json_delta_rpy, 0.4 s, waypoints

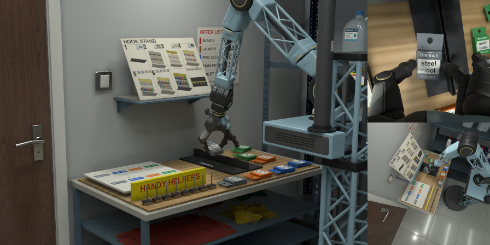R 724 -8 116, 38 -17 -91, -19 -98 11, 58, tips 0 -42 175, 30 107 170, 0 39 178, -30 109 169. Base. Camera -1151 1577 658, 79 -59 -17, -60 -80 0

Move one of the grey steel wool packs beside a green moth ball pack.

{"arm": {"position": {"x": 3.3, "y": -63.1, "z": 13.6}, "rotation": {"roll": 9.6, "pitch": -7.7, "yaw": -39.8}, "grip": 0.29, "thumb": {"thumb_x": 0.0, "thumb_y": 2.6, "thumb_z": 0.1}, "index": {"index_x": 0.0, "index_y": -0.7, "index_z": 0.5}, "middle": {"middle_x": 0.0, "middle_y": -5.7, "middle_z": -0.9}, "ring": {"ring_x": 0.0, "ring_y": -0.5, "ring_z": 0.3}}}
